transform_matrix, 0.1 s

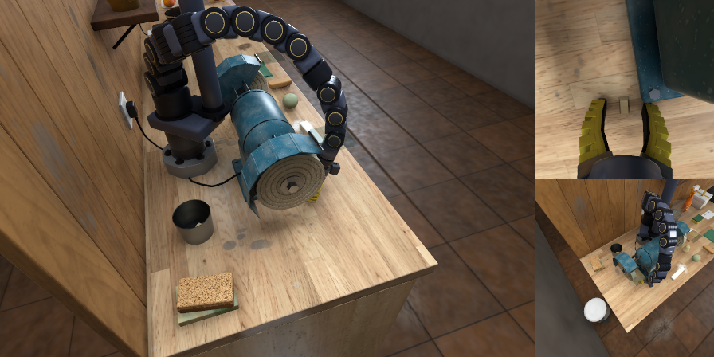R -21 390 20, 18 -26 -95, -88 -48 -4, 48. Camera 526 600 630, -61 -38 -70, -47 88 -7
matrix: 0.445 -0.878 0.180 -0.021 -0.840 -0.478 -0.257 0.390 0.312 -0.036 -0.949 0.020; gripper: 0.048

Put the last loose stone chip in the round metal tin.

matrix: 0.443 -0.878 0.181 -0.020 -0.841 -0.477 -0.255 0.389 0.310 -0.039 -0.950 0.017; gripper: 0.046
